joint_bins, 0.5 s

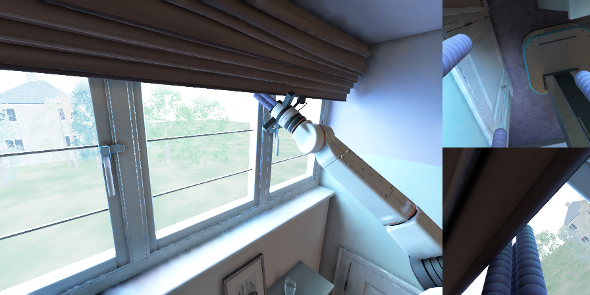R joints 152 90 68 101 77 4 22, 595 -531 1661, 80 17 57, 25 -97 -5, 7. L joints 170 4 1 144 -2 -30 17, 369 239 1037, -1 0 -100, 0 -100 0, 116. Torso joints 802. Head -34 13. Camera 133 -55 1613, 81 -55 -22, -56 -83 0

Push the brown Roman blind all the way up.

131 121 129 121 157 131 101 1 128 128 128 128 128 128 128 255 128 128 128
